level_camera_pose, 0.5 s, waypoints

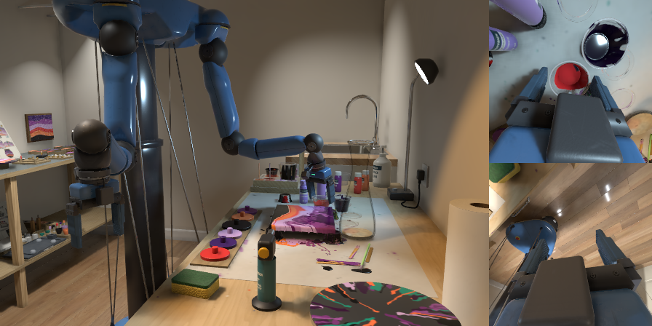R -331 294 842, 0 100 0, -60 0 -80, 94. L 299 368 1481, 20 97 17, 63 0 -77, 85. Base. Camera 426, 0 15 99, 100 1 0
R417573461500600500440500420094 L575592620520597517563500423085 B500500500

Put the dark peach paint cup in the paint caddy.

L575593620520597517563500423079
